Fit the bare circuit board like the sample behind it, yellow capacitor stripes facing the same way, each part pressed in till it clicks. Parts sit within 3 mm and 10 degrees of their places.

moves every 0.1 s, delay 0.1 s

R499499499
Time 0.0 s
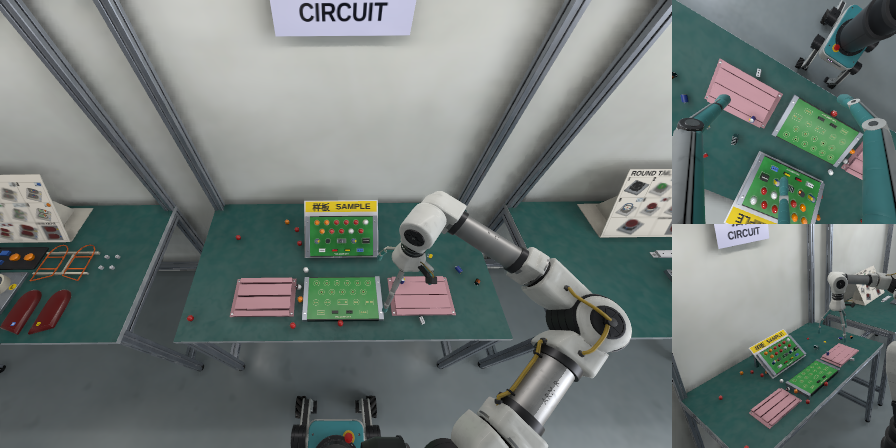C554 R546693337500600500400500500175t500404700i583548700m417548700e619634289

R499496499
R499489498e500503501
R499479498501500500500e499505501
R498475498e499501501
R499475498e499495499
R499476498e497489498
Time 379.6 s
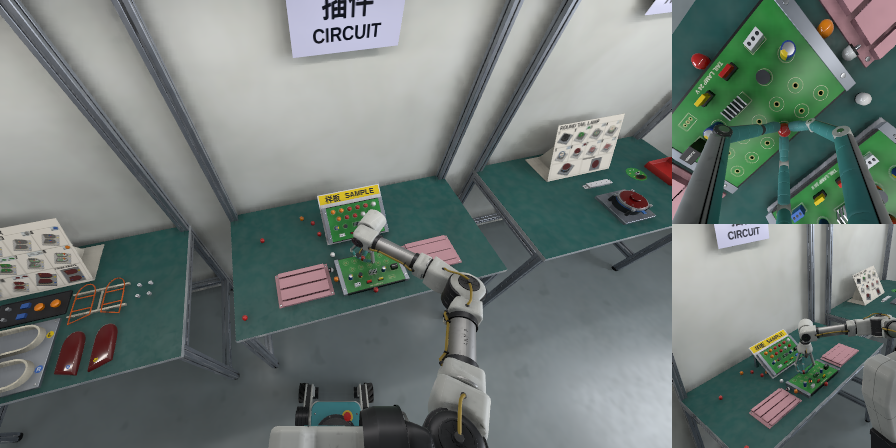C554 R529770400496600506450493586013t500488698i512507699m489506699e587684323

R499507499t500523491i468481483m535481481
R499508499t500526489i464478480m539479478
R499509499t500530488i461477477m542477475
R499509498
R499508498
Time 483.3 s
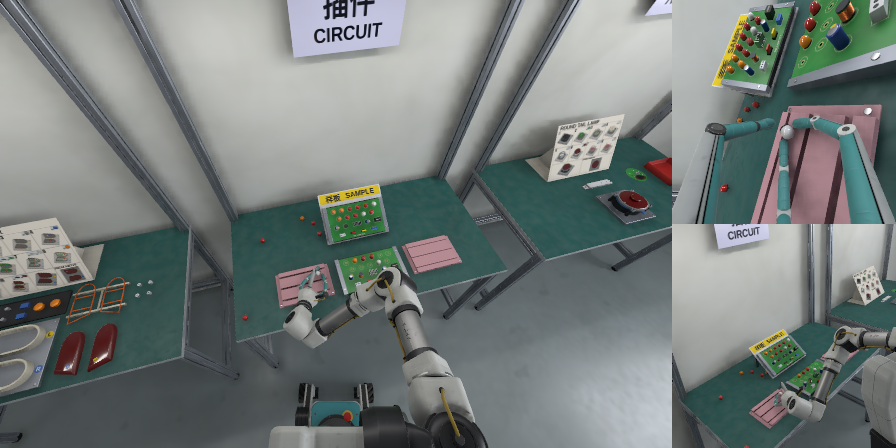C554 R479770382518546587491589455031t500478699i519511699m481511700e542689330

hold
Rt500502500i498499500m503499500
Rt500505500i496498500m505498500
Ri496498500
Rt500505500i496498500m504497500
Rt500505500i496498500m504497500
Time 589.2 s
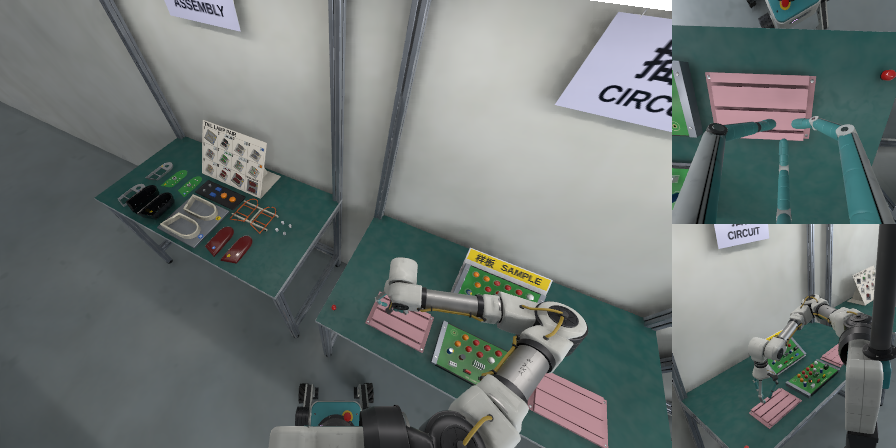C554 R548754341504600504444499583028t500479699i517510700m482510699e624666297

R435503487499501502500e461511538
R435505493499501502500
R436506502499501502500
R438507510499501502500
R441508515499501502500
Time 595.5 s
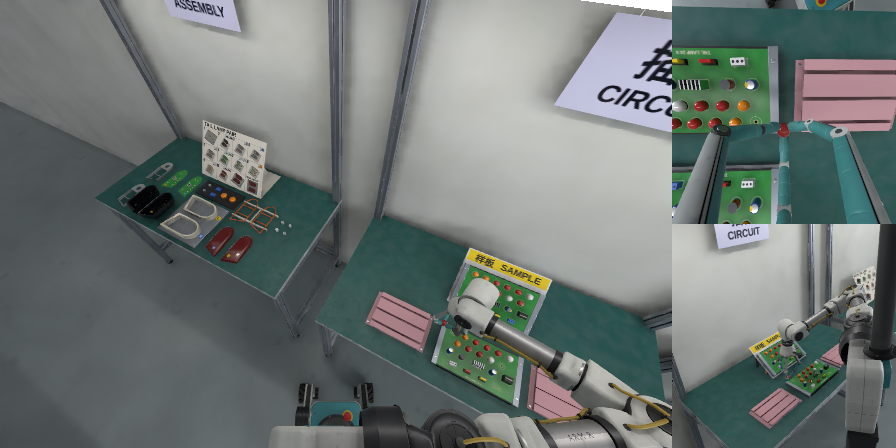C554 R601757324498600503447496585012t500487697i510506699m489507699e644657244

R550498453
R547498450
R546500449500500500500
R549501456501500500500
R552502466e487494461
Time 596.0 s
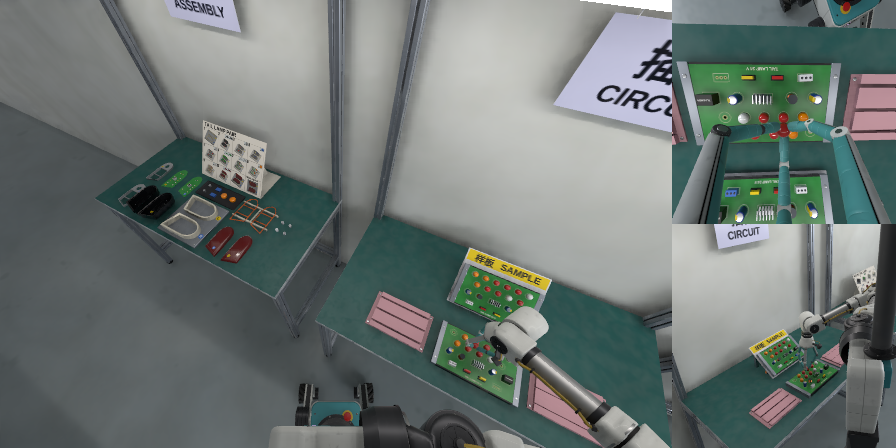C554 R623757304497600504447495585012t500487697i510506699m489507699e640652215

R551504476t500528489i459476475
R545507482
R534510487
R521512491
R510509495
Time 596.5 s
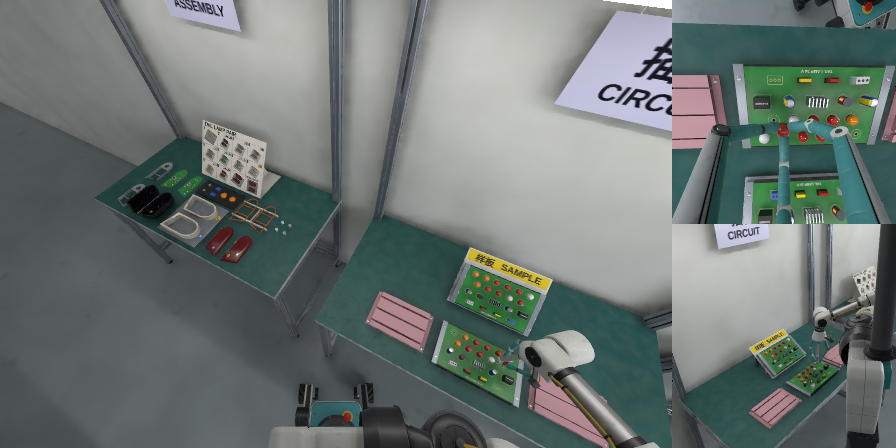C554 R644759292497600505447494584012t500487698i510506699m489507699e636649204

hold
hold
R499499500501500500500
hold
hold
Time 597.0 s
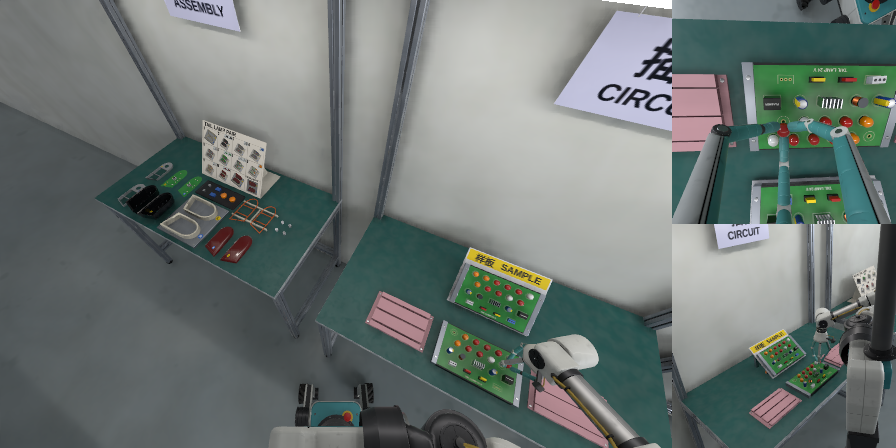C554 R647761291497600505447494584012t500487698i510506699m489507699e636649205

R498498500
hold
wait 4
R499499500
R499499501
hold
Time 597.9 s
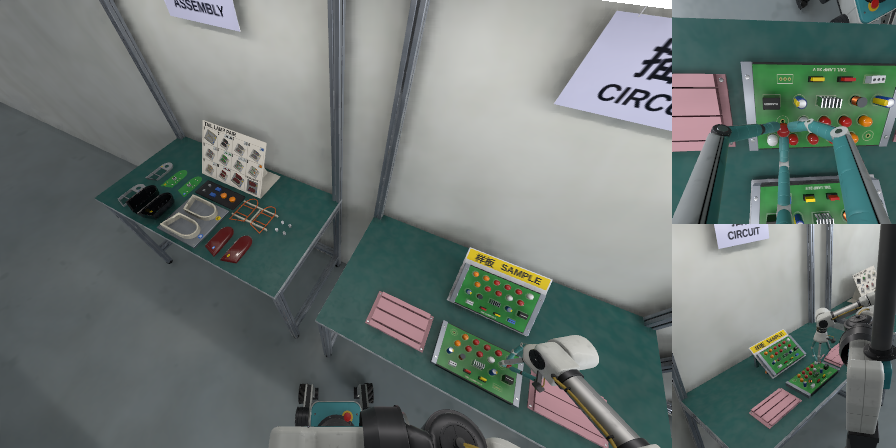C554 R647761291497600506447493584012t500487698i510506699m489507699e636649204

hold
hold
R499505500m540476475
R500512500
R500516500
R500515499
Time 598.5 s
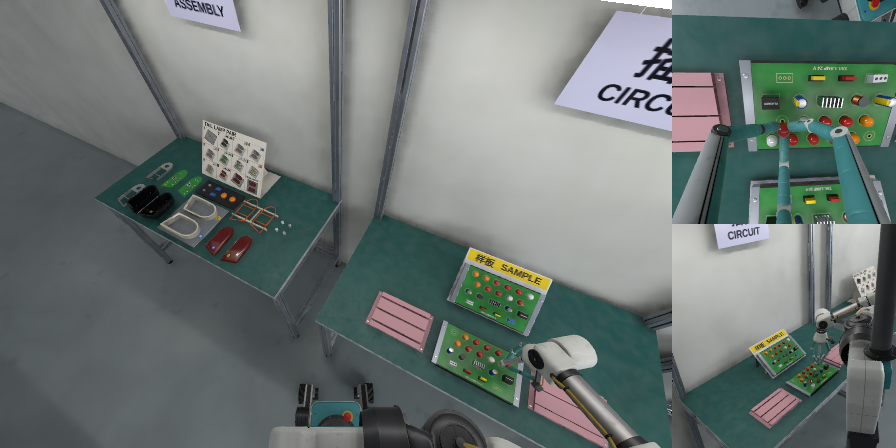C554 R647763292497600506447493584012t500487698i510506699m489507698e637649206

R499511499e503504507
R499507499e502505504
R499504501
R499503500
hold
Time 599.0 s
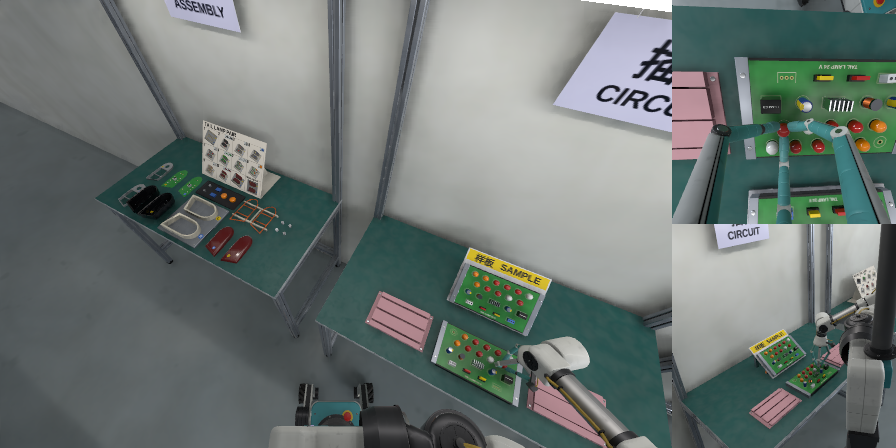C554 R647769292497600506447493584012t500487698i510506699m489507698e637651208

hold
hold
hold
R499502499
R499506499
R500508499
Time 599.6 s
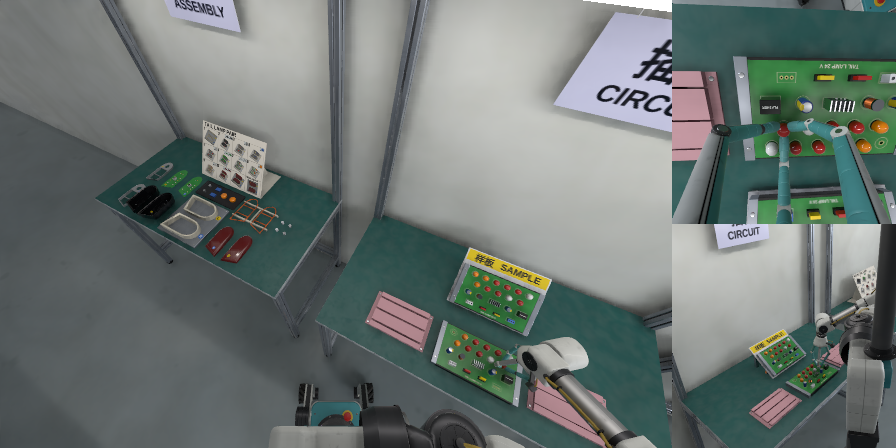C554 R647770292497600506447493584012t500487698i510506699m489507698e638651208

R500508500
R500509500
R500510500
Rt500531486i460477476m538478478
hold
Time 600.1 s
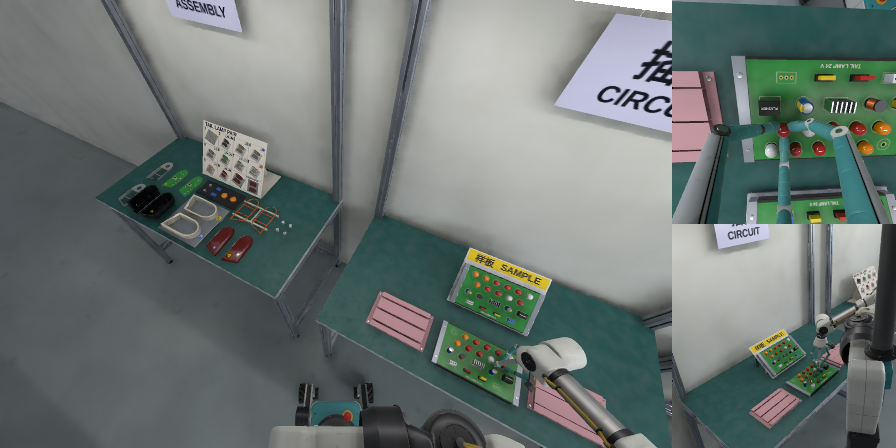C554 R648771293497600506447493584012t500487698i511506699m490507698e639651210

R500506500
R500501500
R499497500
R499494500
R499494500
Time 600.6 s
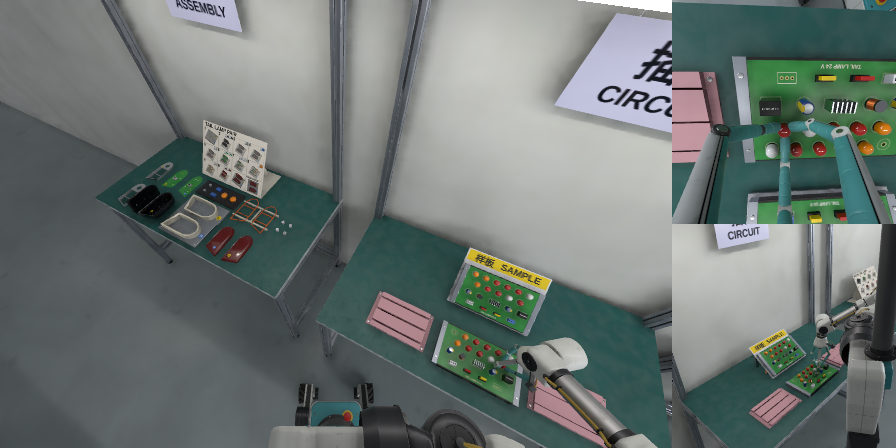C554 R648771292497600506447493584012t500488697i511507699m490508698e639651209

hold
hold
R499496500t500523491i468481484m529481485
R499498500t500508498i489493496m510493496
Rt500499500i500501500m499500500
